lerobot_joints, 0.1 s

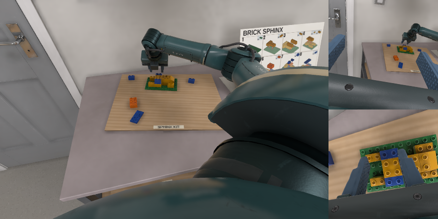R joints 64 57 -63 79 -132 79 68, 582 -477 89, 35 -36 -87, -73 -68 -1, 43. L joints 31 40 42 142 -75 88 7, 310 242 435, 65 -76 -7, -76 -65 -5, 110. Torso joints 364. Base. Head -44 47. Camera 87 -55 493, 50 -47 -73, -69 -72 0
{"right_j1.pos": 63.6, "right_j2.pos": 56.7, "right_j3.pos": -62.7, "right_j4.pos": 78.9, "right_j5.pos": -132.2, "right_j6.pos": 79.3, "right_j7.pos": 67.7, "right_grip.pos": 40, "left_j1.pos": 30.9, "left_j2.pos": 40.3, "left_j3.pos": 42.4, "left_j4.pos": 141.7, "left_j5.pos": -75.2, "left_j6.pos": 87.7, "left_j7.pos": 6.7, "left_grip.pos": 100, "t1.pos": 364.4, "forward.pos": 0.0, "left.pos": 0.0, "turn_left.pos": 0.0, "pan.pos": -43.7, "tilt.pos": 46.6}

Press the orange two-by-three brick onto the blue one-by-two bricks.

{"right_j1.pos": 63.8, "right_j2.pos": 56.8, "right_j3.pos": -64.5, "right_j4.pos": 87.9, "right_j5.pos": -132.0, "right_j6.pos": 83.0, "right_j7.pos": 72.7, "right_grip.pos": 47, "left_j1.pos": 30.7, "left_j2.pos": 40.1, "left_j3.pos": 42.5, "left_j4.pos": 141.8, "left_j5.pos": -75.2, "left_j6.pos": 87.8, "left_j7.pos": 6.5, "left_grip.pos": 100, "t1.pos": 365.4, "forward.pos": -0.2, "left.pos": 0.1, "turn_left.pos": 0.0, "pan.pos": -43.6, "tilt.pos": 46.5}
